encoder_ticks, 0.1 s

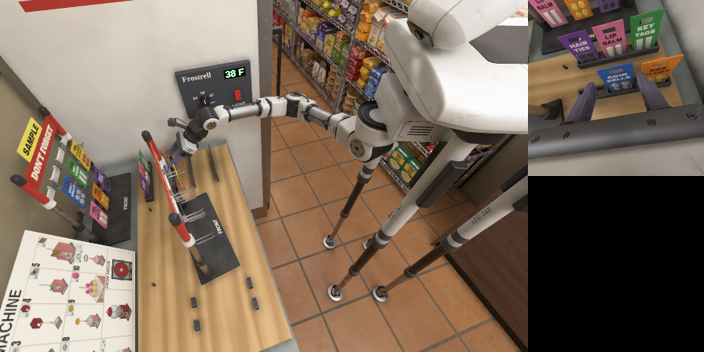R joints 56 79 -80 92 67 -51 15, 938 -37 995, 71 29 -64, 38 -92 0, 60. Torso joints 668. Base. Camera 529 583 1683, 5 -62 -78, -100 -6 -1
2686,2944,1132,3098,2813,1469,2222,60,668,0,0,2048

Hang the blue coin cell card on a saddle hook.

2676,2946,1131,3086,2815,1467,2219,60,668,0,0,2048
